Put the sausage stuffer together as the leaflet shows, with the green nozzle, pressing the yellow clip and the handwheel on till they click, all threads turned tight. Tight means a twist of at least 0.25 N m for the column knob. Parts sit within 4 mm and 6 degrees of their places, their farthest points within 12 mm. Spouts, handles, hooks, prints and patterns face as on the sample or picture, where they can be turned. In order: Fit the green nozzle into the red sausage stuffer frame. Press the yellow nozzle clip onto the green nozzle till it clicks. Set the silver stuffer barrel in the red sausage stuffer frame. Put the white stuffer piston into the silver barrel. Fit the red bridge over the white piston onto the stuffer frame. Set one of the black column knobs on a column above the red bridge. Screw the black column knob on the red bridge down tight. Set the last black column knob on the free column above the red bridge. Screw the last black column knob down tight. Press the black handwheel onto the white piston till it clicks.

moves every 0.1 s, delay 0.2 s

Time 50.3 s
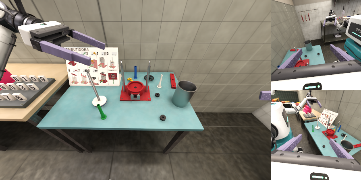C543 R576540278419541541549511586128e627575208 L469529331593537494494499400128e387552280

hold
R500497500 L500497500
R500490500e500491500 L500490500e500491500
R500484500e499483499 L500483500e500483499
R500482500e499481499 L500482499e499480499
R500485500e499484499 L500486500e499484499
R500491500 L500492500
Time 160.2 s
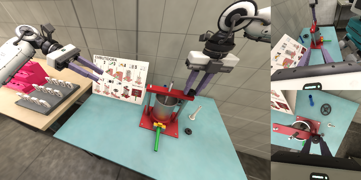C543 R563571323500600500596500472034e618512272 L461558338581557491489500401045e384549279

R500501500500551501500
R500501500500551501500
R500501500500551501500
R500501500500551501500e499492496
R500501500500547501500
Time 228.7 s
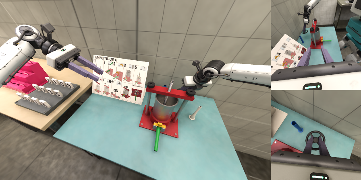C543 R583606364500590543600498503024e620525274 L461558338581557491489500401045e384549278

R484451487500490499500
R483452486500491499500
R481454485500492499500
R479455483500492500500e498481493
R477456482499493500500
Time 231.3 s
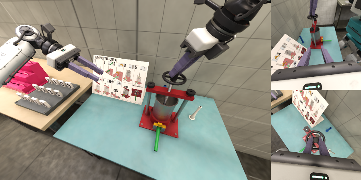C543 R541550330480591537589501546024e617501265 L461558338581557491489500401045e384549278

R500503500
hold
hold
R500501500
R500503500
R500506500
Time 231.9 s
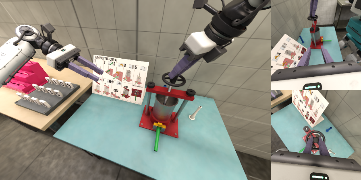C543 R541552330480591537589501546024e617502266 L461558338581557491489500401045e384549278

R500508500
R500511500
R500516500
R500520500
R501523500
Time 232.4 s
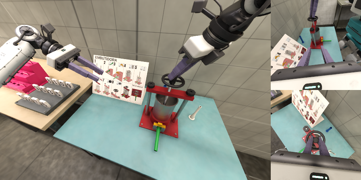C543 R541554331480590538589500546024e618503266 L461558338581557491489500401045e384549279

R501525500
R501526500
hold
hold
R501525500
R501522500
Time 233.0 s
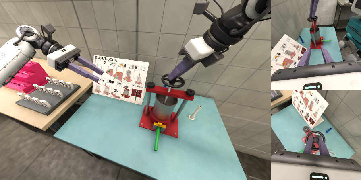C543 R541554331479589541589500546024e619504266 L461558338581557491489500401045e384549279

R501518500
R501512500
R500507500e496496503
R500503500
R500500500
R500498500
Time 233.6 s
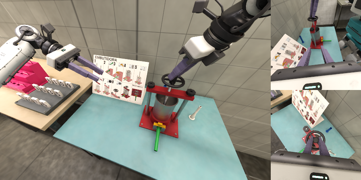C543 R541554331479590539589500546024e618503265 L461558338581557491489500401045e384549279

hold
hold
R500499499
R500501499500500500526
hold
hold
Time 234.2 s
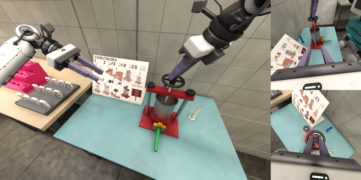C543 R541554330480590538589501546024e618502265 L461558338581557491489500401045e384548278

hold
hold
hold
R500500500500500500540
R501496499500500500540
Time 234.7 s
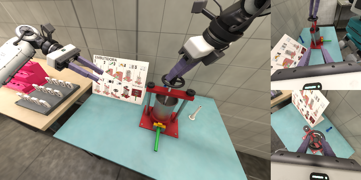C543 R541554330480590538589501546050e618503265 L461558338581557491489500401045e384549278

R502491497500500500529
R503483495
R505475492
R506468490
R506464489
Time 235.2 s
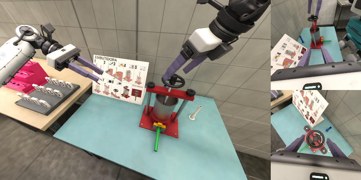C543 R541550329480590538589501546101e618502264 L461558338581557491489500401045e384549278

R505466490e498488491
R505473491e497489492
R504481494
R502488497
R501495498
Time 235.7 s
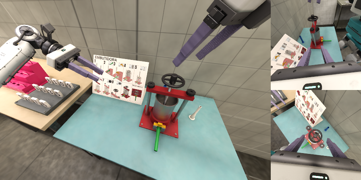C543 R545531323480590538589501546101e618496259 L461558338581557491489500401045e384548279

hold
R500500500
hold
hold
hold
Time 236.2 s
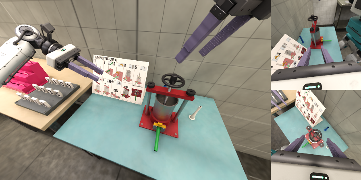C543 R545528322480590538589501546101e617495259 L461558338581557491489500401045e384548279

hold
hold
hold
hold
hold
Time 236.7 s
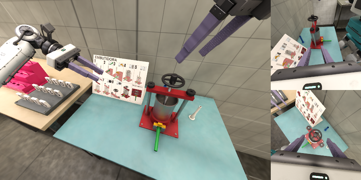C543 R545529322480590538589501546101e617495259 L461558338581557491489500401045e384548279

done
